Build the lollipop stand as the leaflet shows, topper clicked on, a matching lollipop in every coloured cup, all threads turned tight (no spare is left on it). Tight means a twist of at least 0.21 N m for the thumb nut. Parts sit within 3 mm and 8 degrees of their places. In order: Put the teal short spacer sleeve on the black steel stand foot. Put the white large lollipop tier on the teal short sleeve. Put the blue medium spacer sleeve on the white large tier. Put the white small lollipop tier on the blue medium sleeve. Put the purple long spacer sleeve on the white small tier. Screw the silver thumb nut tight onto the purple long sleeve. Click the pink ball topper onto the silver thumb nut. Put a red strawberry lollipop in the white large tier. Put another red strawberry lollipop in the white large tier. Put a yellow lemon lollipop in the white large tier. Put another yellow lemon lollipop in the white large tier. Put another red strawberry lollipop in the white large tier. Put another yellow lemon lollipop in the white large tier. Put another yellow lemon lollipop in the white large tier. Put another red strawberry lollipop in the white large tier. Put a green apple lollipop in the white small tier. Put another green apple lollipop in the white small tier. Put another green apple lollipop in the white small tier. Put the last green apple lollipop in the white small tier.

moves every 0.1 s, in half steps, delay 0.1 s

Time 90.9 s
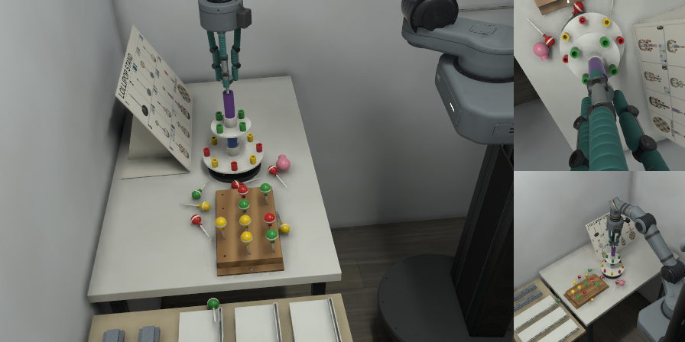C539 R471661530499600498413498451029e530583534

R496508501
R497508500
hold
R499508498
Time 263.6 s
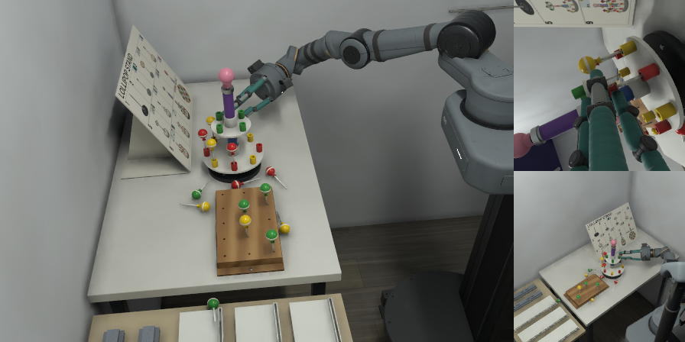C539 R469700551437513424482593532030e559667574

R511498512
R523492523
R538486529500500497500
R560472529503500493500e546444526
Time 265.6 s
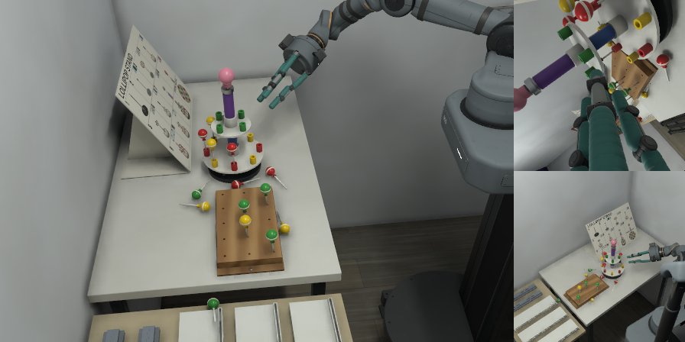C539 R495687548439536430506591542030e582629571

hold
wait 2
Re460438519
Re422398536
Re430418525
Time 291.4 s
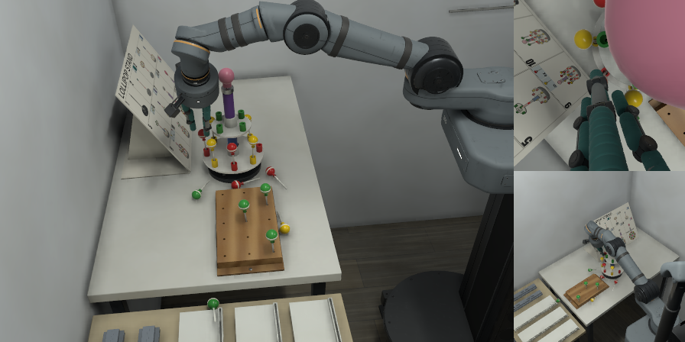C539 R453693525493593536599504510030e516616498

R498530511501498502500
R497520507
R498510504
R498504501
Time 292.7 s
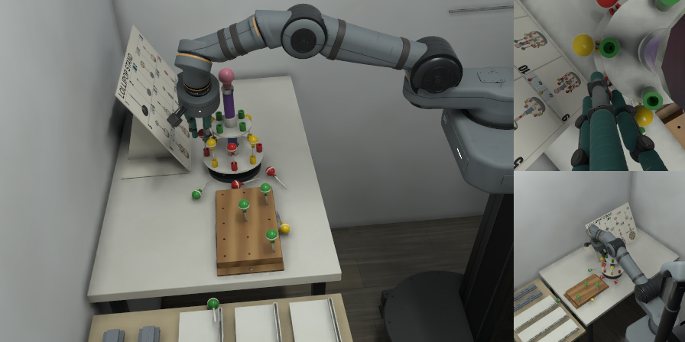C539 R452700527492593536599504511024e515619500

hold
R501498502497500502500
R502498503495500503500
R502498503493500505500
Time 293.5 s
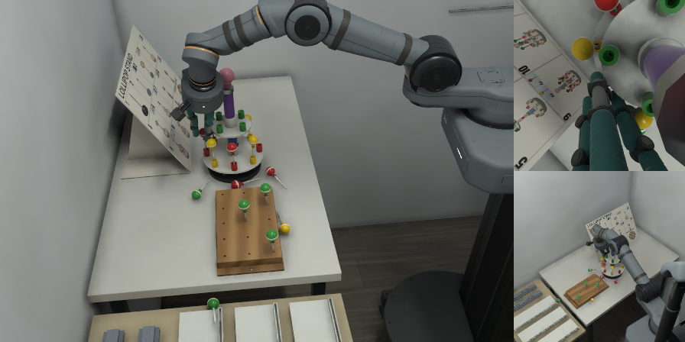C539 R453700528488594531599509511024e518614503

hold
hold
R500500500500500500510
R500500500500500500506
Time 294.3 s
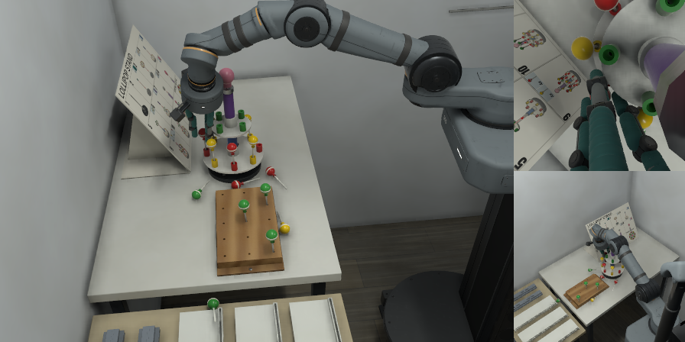C539 R453700528489594531599508511030e517614503

R499494498
R501484494
R505472489500498500500
R506464484499494498500
R505464477501484494500
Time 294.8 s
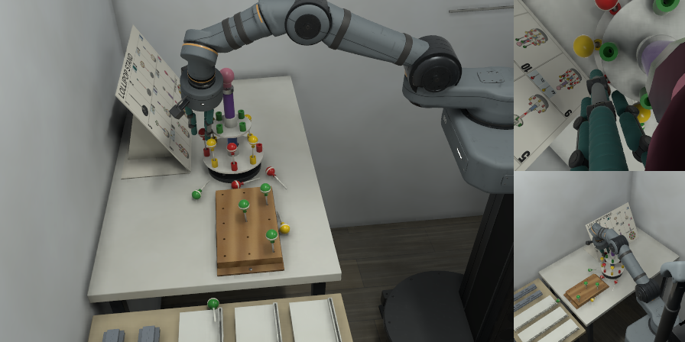C539 R453697527488594531599509511030e518612502

R505470472501474492503
R506476471502468489500
R510478476502464489500
R511478477502462489500
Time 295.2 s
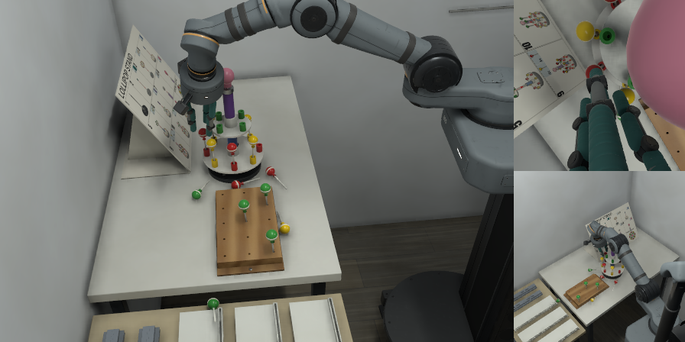C539 R454690521488595530595502531033e521606499

R515480480502462489500
R517482483502464489500
R518484487503464490500
R519486489503464490500e520478508
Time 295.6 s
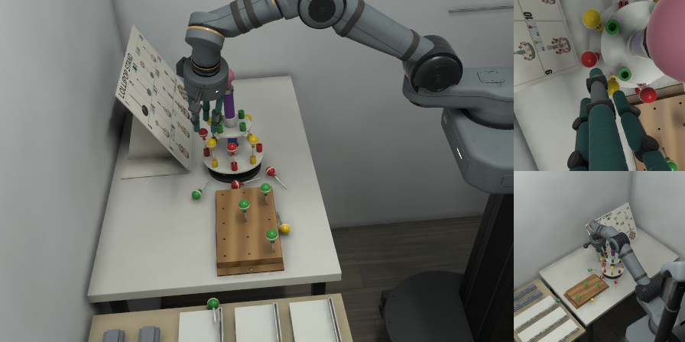C539 R457686517487595528584496554033e524602498

R520488493502464489500
R519490496502464489500
R517492496503462490500
R518494494503462490500
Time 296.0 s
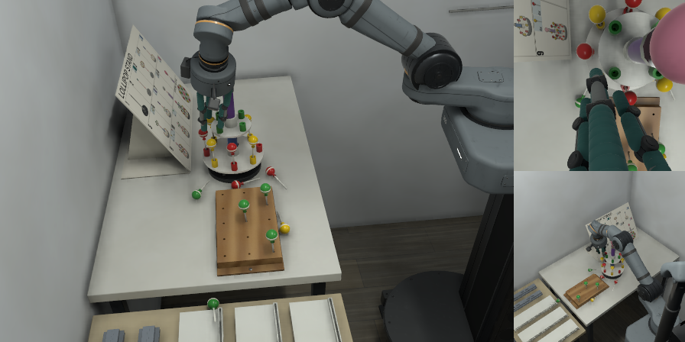C539 R461683516486595527566489575033e528597500

R516494498501464492500
R514496500501464492500
R514496500503464490500
R514496500503462490500
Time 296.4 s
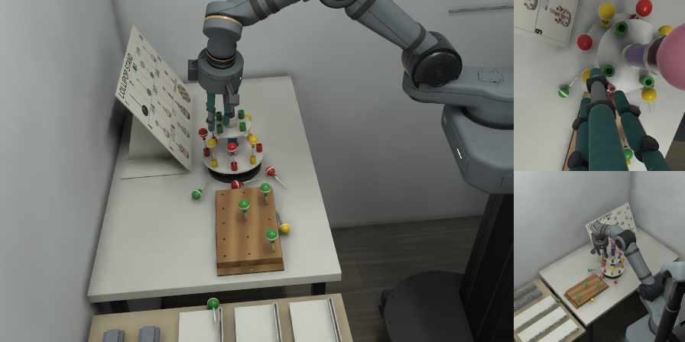C539 R465682515484596524541484590033e532593501

R514496500503462490500
R516496501503464490500
R514496500504464492500
R513498498504462492500
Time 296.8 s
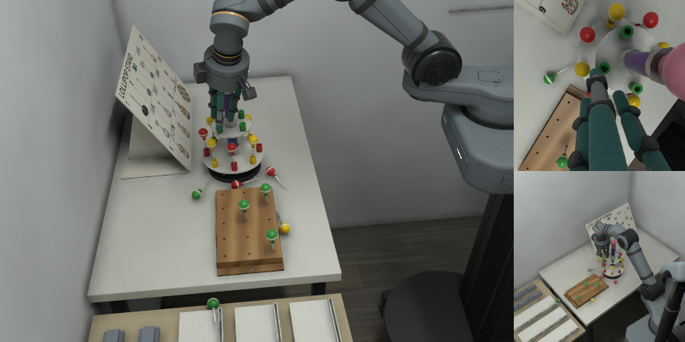C539 R468681515484596522514480597033e535590503

R516496498504462492500
R516496501503462493500
R514496500503464493500
R514496500504464492500
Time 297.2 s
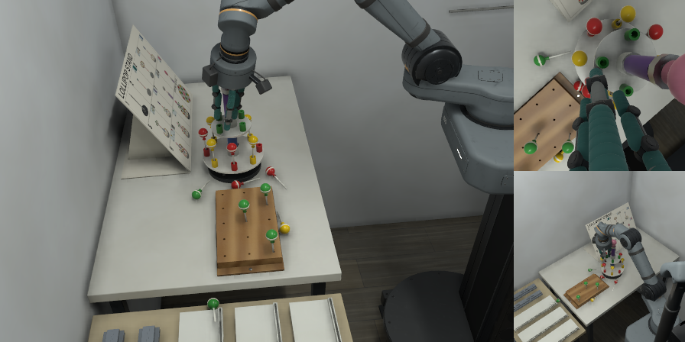C539 R471680515482596521484477596033e538587504

R514496500504462492500
R516496498504462492500
R517496500504462492500
R520498500503462493500
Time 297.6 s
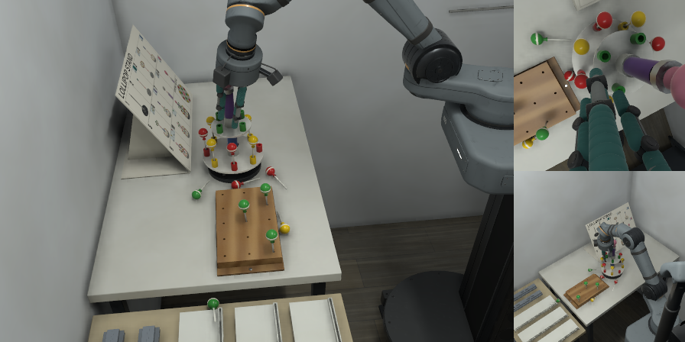C539 R474679515482597519457475587033e541585506

R524500503503464493500
R530500504504464495500
R534502503505462494500
R540504504505462494500
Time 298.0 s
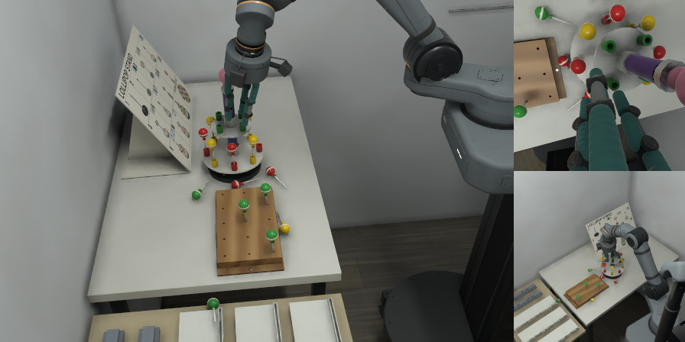C539 R479679515481597516434475571033e546582508

R543504506504462495500
R546504506504462495500
R547506508505462494500
R546506506505464494500
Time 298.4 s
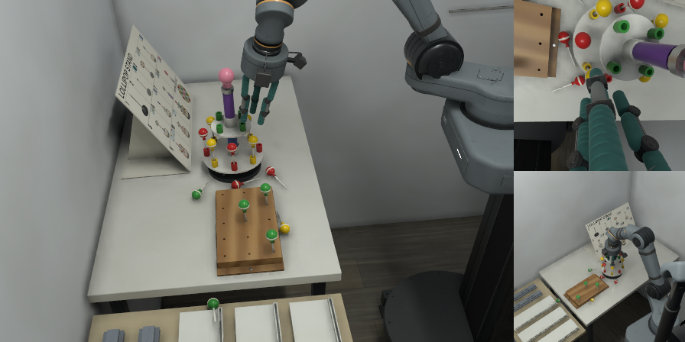C539 R488680516480597514415475547033e553579511

R545506505504466495500
R538504505504470495500
R531504505502476496500
R518502502500484497500
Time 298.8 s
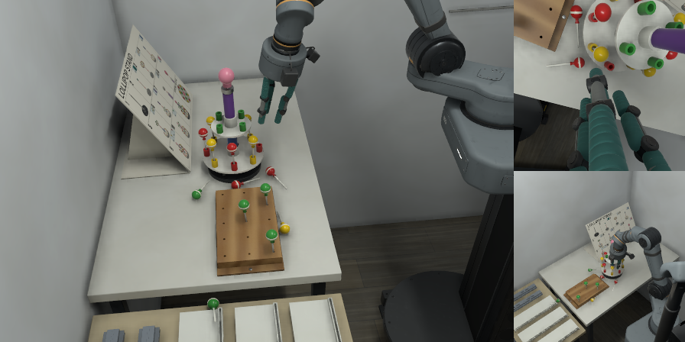C539 R498681518479597513406477523033e561576513

R511502502500492497500
R506502501502496499500
hold
hold
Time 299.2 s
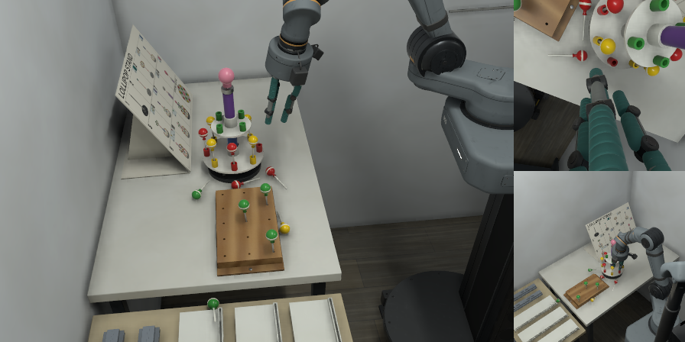C539 R501682518479597512404478515033e563575514

hold
R500502500
R500512500e500514503
R500526500e500530503
R500540500e501540502
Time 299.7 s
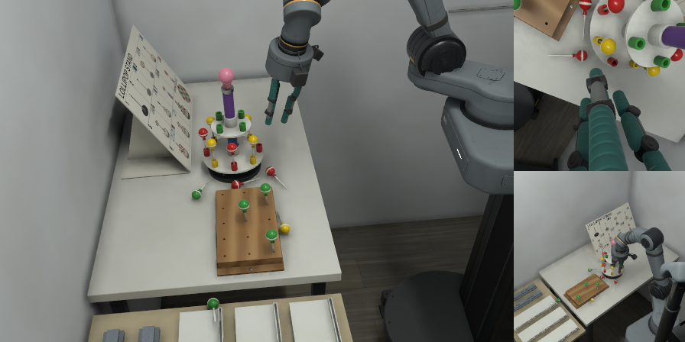C539 R501683518479597512404478515033e563576514

R500550500e496544501
R500552500e494544499
R500546500e497542500
R500540500e500542500
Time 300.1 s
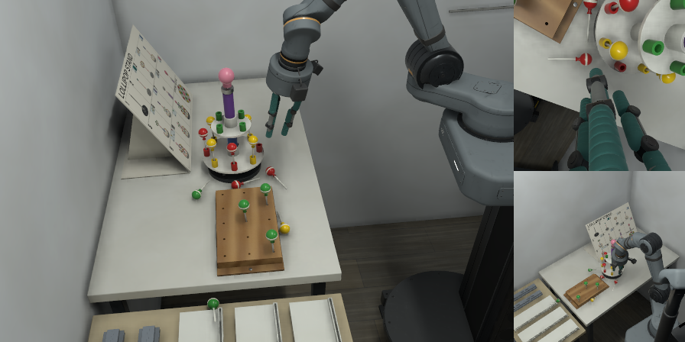C539 R501693518480597512404478515033e562585515

R500540500e501542502
R500540500e500540500
R500538500e500538500
R500538500e500538500
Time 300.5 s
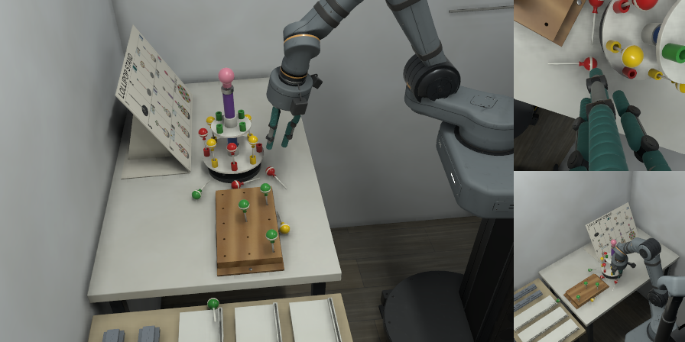C539 R501702518479597512404478515033e562594515

R500538500e500540500
R500540500e500540500
R500538500e502540499
R500534500e504540499
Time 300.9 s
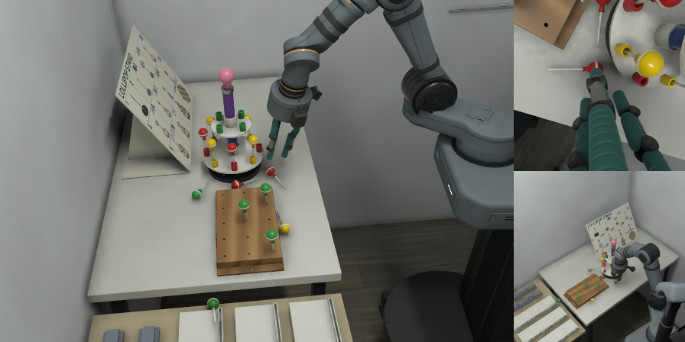C539 R500710518479597512404478515033e562602515

R500524500e508534501
hold
hold
hold
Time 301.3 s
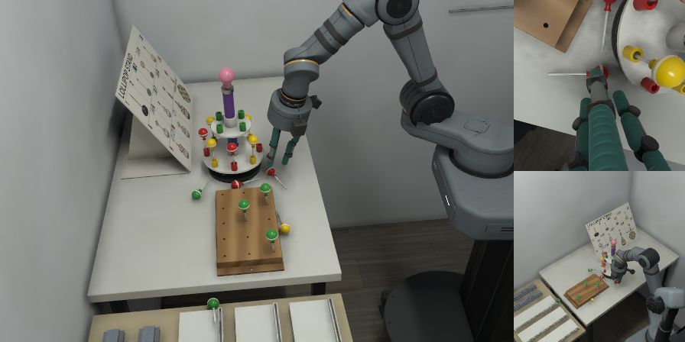C539 R501715518479597512404478515033e563609515

hold
hold
R496510501
R491520501
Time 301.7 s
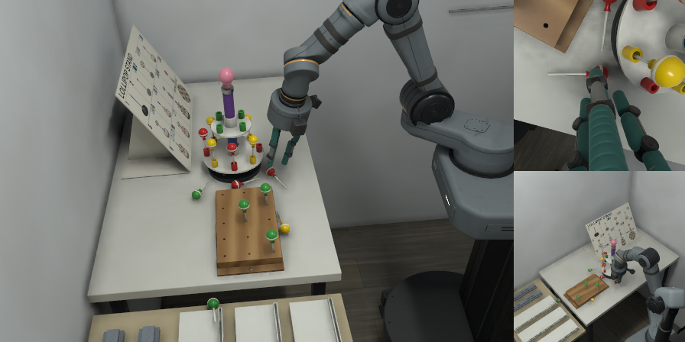C539 R500715518479597512404478515033e563609515

R487532502
R485540503
R488540504
R491532504
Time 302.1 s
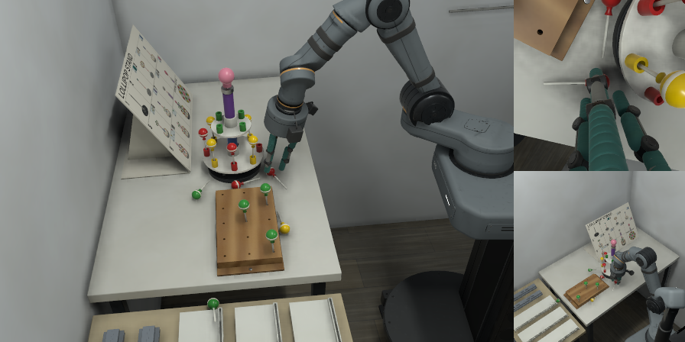C539 R498722519480597512404478515033e557611514

R495522503500500500500
R497514502
hold
hold
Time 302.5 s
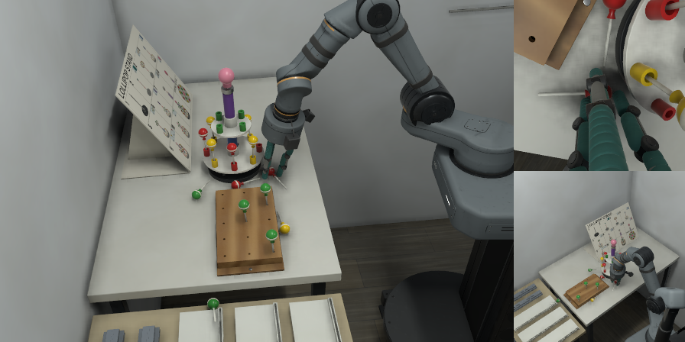C539 R497726519480597512404478515033e553614514

R498506501500500500483
hold
hold
hold
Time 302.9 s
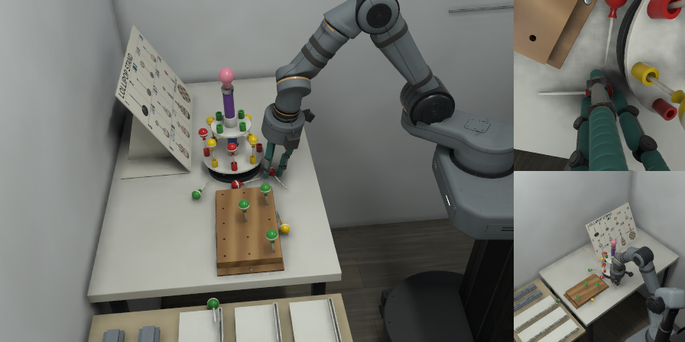C539 R497726519481597512403479515028e553614514

hold
hold
hold
hold
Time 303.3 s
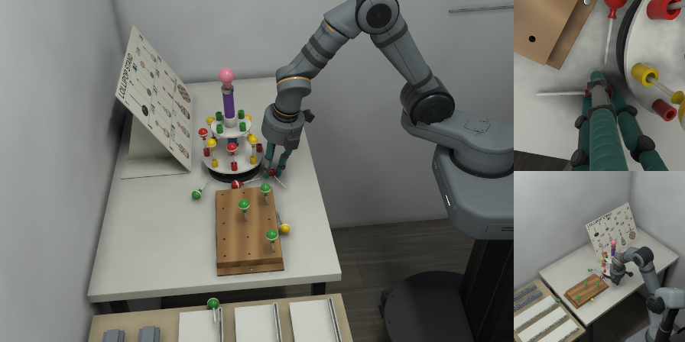C539 R497726519480597512404478515025e553614514

hold
hold
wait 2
R501496502
R501486502
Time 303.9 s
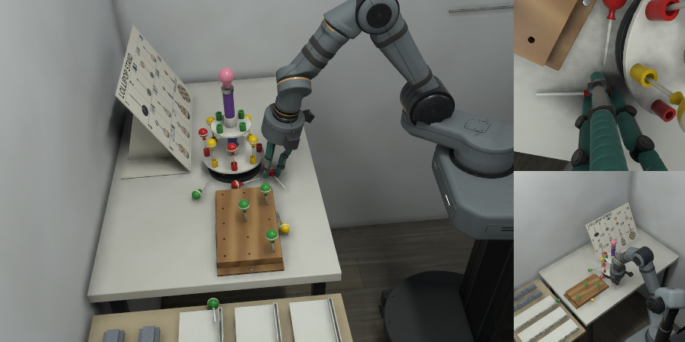C539 R497726519480597512404478515024e553614514

R500470503502500503500
R501458504507498507500
R501454509515498514500
R500458514522498521500
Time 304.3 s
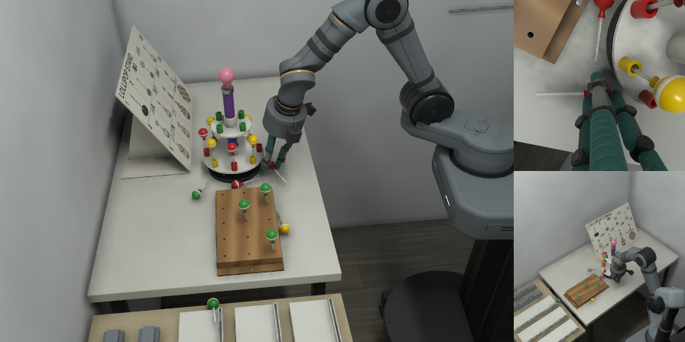C539 R497720520476596515404474514024e558611514

R499462516527496525500
R499466516530496525500
R499470513530496525500
R498472511530496525500
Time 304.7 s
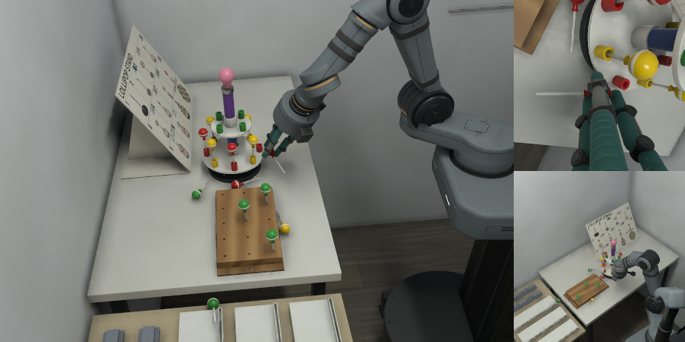C539 R497712524459585532411456504024e566607511

R496472512530496525500
R495474511530498528500e496512481
R497476510530498528500e491520477
R499478508530498525500e485528469
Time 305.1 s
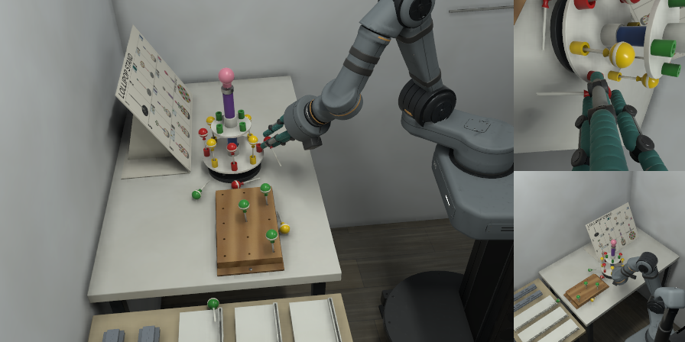C539 R496706527443567548421440490024e568608507

R497480510532498524500e483536466
R496482508532498524500e478544459
R497484507531498527500
R499484506531498527500
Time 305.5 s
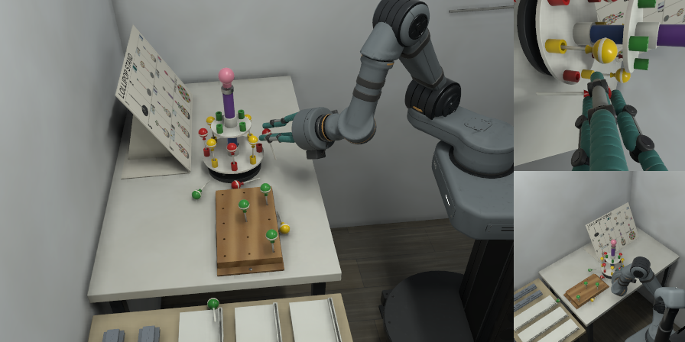C539 R496702529432543560433430474024e565615500

R499484506532500524500
R499482508532502524500
R499482508532502524500
R497484507532502524500
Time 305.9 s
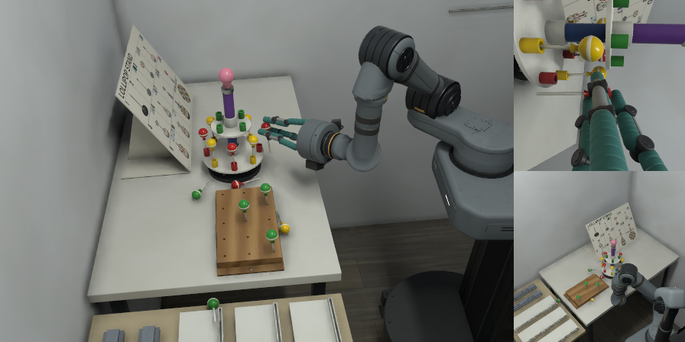C539 R495697530427512567448427455024e555630485

R499486506527502520500
R499488506522502517500
R499492506515500511500
R500496503509500506500
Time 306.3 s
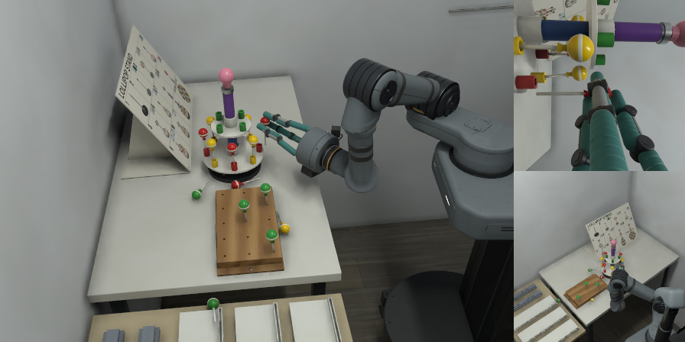C539 R495695531427492568456430445024e549640481

hold
R500498500501500502500
hold
hold
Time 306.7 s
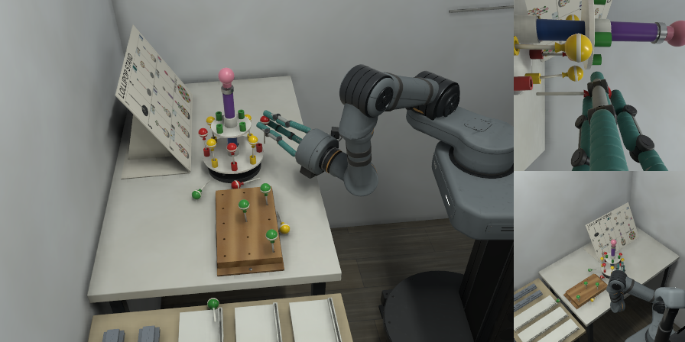C539 R495694531427489567457430443024e547644480

R497502502
R494502502
R492502503
R494502502500500503500
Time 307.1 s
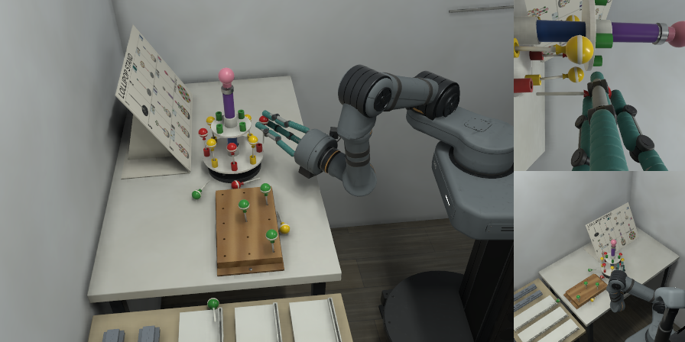C539 R494694531427489568457430443024e547644480

Re511502512
hold
Re512496506
hold
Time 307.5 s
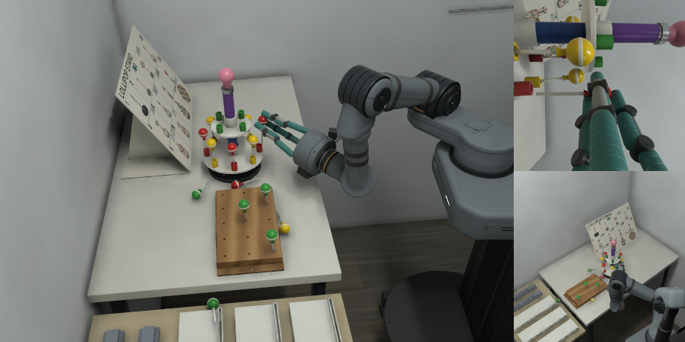C539 R494695532427488568458429443024e547645481

hold
R494500502
R490500503
R487502502
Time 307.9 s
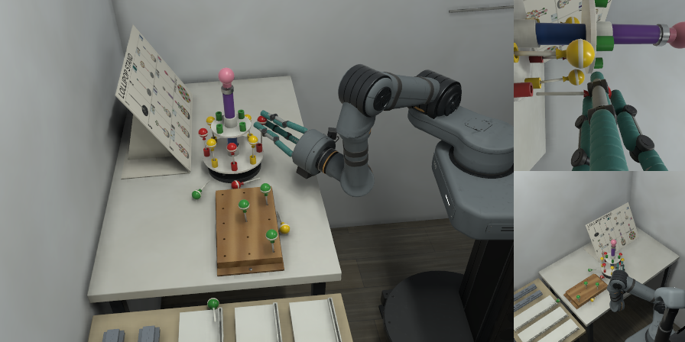C539 R493695532427488568458429443024e547645482

R490502503
R494504502
R494506502
R496512501
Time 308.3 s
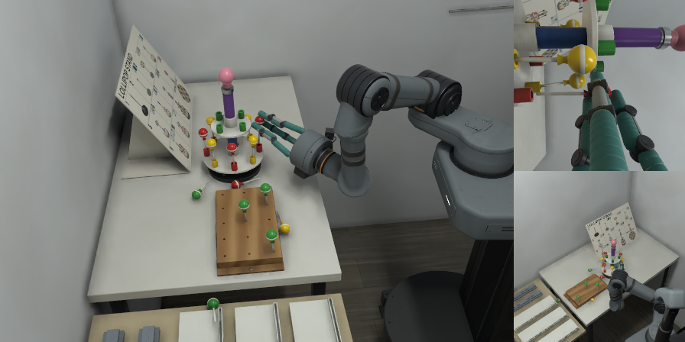C539 R492695532427488568459429443024e546645483

R494516502
R493516500
R494514499
hold
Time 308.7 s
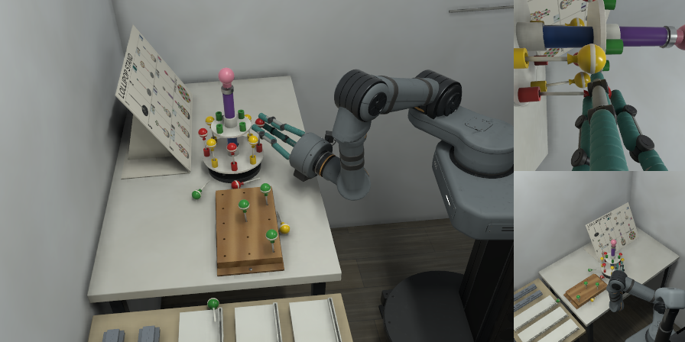C539 R492697532428487568459429443024e545648482

hold
hold
R497508500502500499500
R497514500502500496500
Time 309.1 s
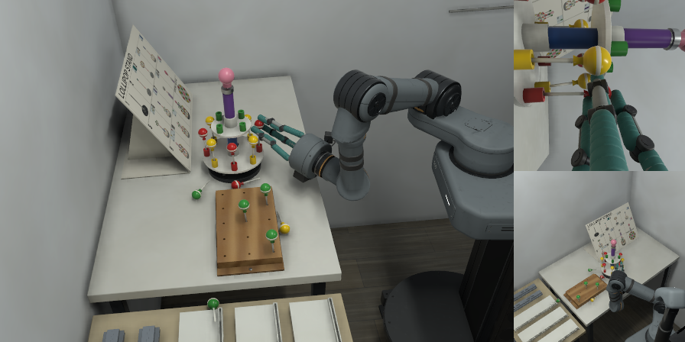C539 R491699532427489568457430442024e544648482

R498516501501500494500
R500514500499500496500
hold
hold
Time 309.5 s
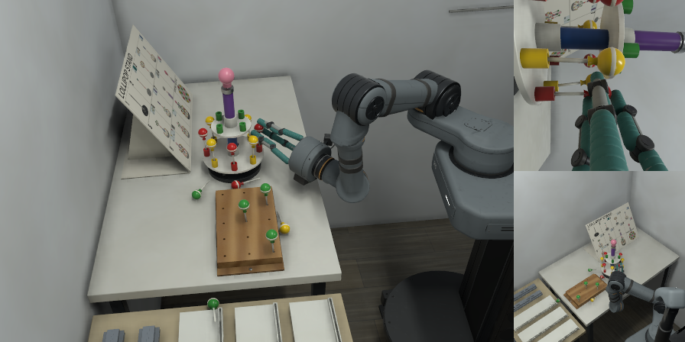C539 R491701532427490568456431442024e544650482

R500502500499500498510
R500504500499500498506
hold
R500500500
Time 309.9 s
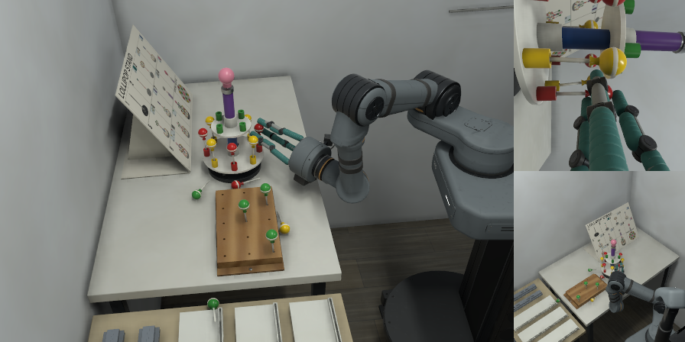C539 R491701532427491568455432442031e544650482

hold
hold
hold
hold
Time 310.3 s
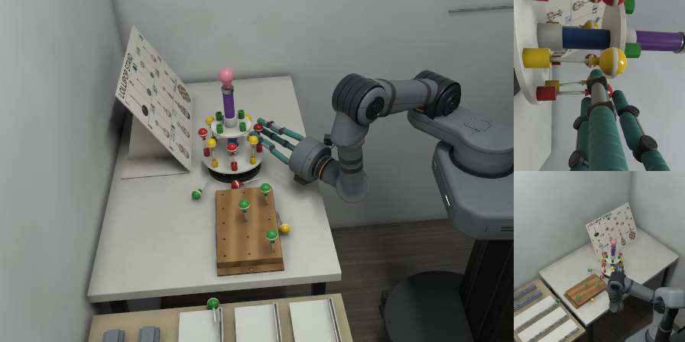C539 R491701532427491568455431442031e544650482

hold
hold
R504500495
R512502489
R522502479
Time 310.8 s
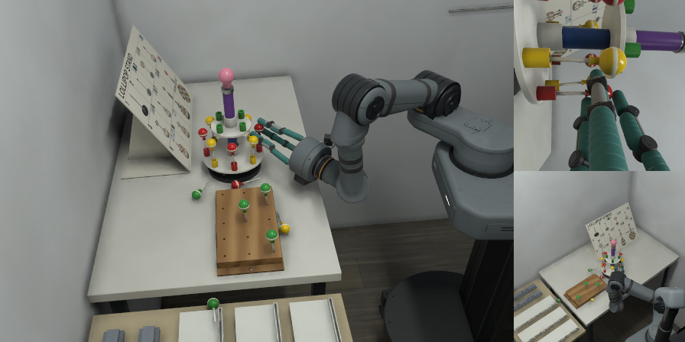C539 R491701532427491568455431443031e544650481

R531502471496500501500e529492472
R536498467484498502500
R538496468474500501506
R533494467467500502500
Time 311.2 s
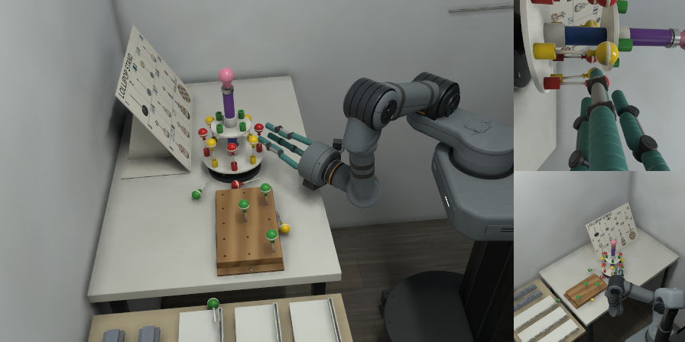C539 R497702526426494567456428445031e550648475

R522496465463500499500
R507496468461502501500
R495496469461504501500
R482498468461506501500
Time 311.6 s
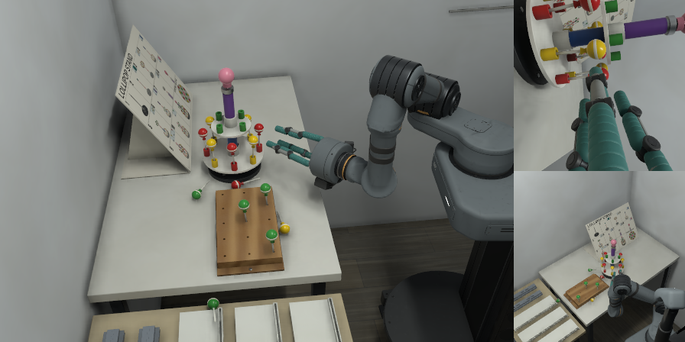C539 R502701519426510567457416466037e561635476

R475498469463506499500
R469498470464506501500
R466500470464506501500
R466502473464508501500
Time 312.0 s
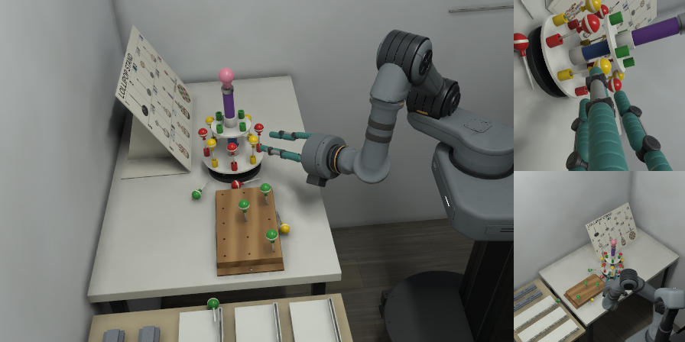C539 R497700512429529565457410492037e564625483

R467504474463508499500
R468506479463510499500
R469506480463512499500
R468508483464512498500
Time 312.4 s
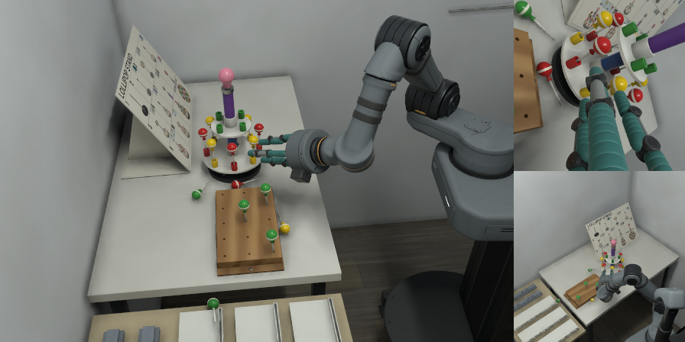C539 R490701507434546559457412520037e564621489

R468512486466512497500
R469512488467514499500
R471512486466516497500
R470512485466516497500
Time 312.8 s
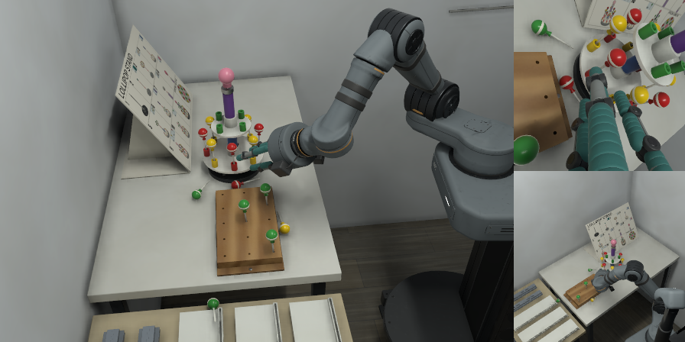C539 R484704503440561553460421546037e561620493

R468512486466518497500
R469512488468518496500
R467512489469518495500
R467512492469520495500
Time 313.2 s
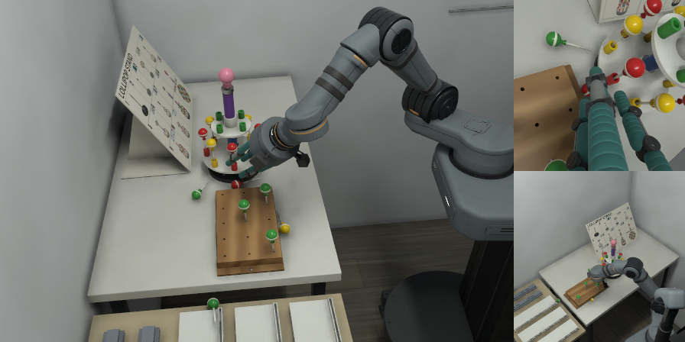C539 R477706500449574543466436569037e556620496

R464514491469522495500
R461514493471522494500
R460514496471522491500
R460514496471524491500
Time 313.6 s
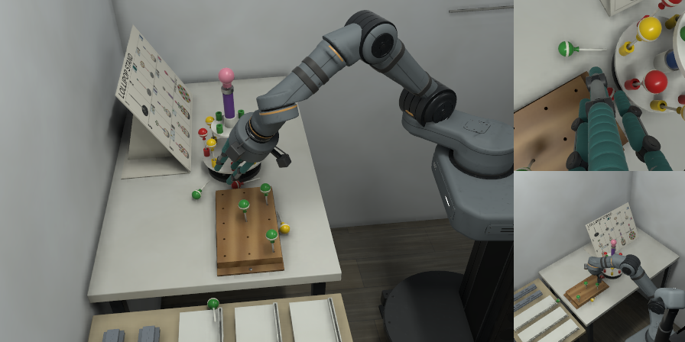C539 R469709498459585533476455586037e548623497

R460514499473524493500
R459514497474524491500
R458514500476526490500
R459516497477526489500
